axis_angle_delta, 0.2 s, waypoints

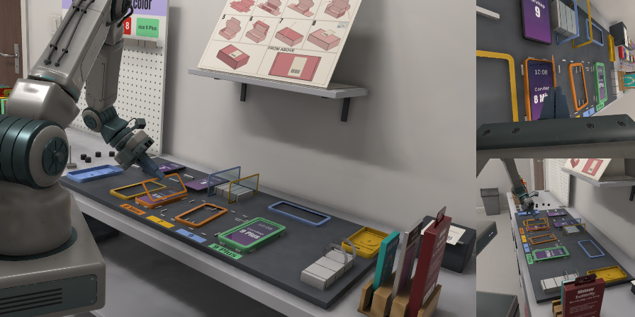R 400 292 843, 61 -46 -65, 29 -64 72, 0. Base. Camera 16 -801 1223, 48 84 -26, 88 -47 9

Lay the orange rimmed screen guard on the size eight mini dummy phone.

position: 0.0 0.0 -0.6
base: 0.0 0.0 0.0
